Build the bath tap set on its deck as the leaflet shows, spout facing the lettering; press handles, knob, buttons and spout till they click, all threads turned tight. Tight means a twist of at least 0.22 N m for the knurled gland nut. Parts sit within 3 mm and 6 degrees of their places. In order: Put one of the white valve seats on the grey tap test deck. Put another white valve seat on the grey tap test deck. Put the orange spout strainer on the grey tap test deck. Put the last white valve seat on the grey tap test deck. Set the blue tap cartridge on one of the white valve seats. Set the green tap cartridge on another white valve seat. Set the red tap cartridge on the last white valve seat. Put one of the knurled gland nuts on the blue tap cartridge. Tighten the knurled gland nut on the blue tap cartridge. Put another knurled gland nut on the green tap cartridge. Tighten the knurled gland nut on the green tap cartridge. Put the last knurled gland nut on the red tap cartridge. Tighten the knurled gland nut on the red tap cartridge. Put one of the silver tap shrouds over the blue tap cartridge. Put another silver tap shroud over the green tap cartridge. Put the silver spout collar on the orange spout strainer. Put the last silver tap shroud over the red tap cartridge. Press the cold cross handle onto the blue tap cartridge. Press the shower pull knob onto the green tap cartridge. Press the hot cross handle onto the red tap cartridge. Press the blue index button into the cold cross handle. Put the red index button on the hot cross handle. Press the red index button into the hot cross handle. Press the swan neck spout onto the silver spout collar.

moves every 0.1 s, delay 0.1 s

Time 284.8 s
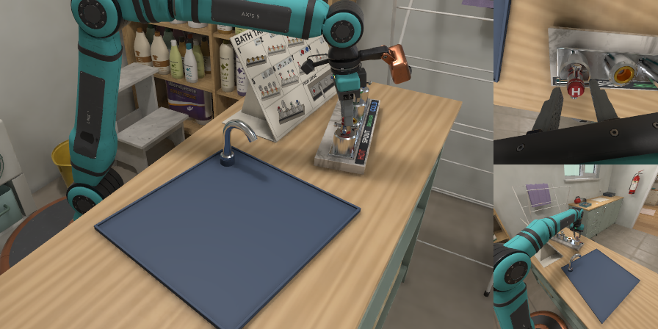C535 R557636482515599499503500600038

R498493501500500508500
R498492501500500511500
R498492501500500513500
R499494500
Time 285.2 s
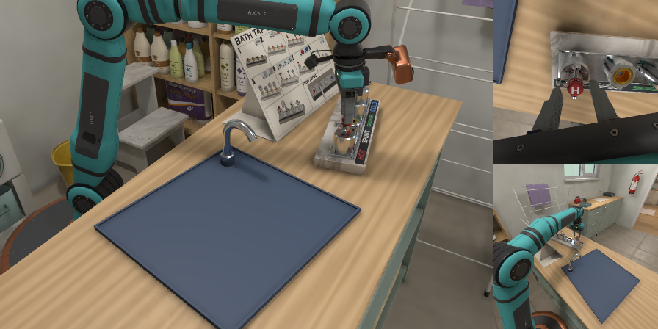C535 R557634483507600500503500600038

R499496500501500506500
hold
hold
hold
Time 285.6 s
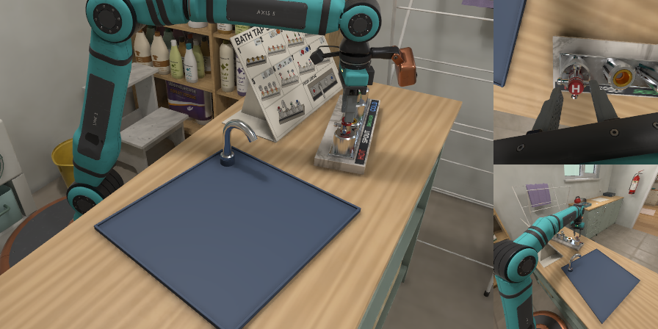C535 R557633483500600500503500600038

hold
R499499501499500500462
hold
hold
hold
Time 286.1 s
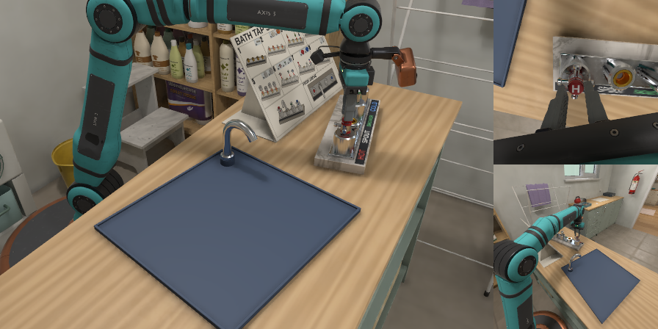C535 R557634483500600500503500600013

hold
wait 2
R499501500
R499503500
R499505500
